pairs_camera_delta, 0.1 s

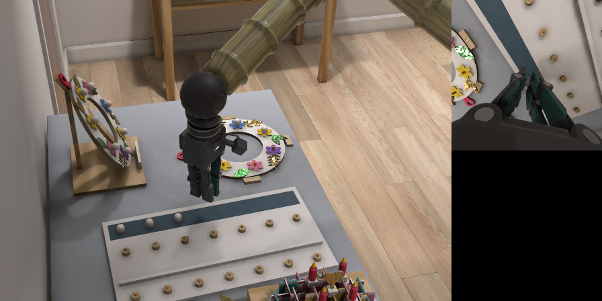R -43 78 1331, -1 78 63, -51 53 -67, 10. Camera 961, 1 -79 -62

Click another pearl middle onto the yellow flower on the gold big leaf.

position x=-1 y=-37 z=+18 rotation rx=+0.0 ry=+0.1 rz=+0.0 grip=-10
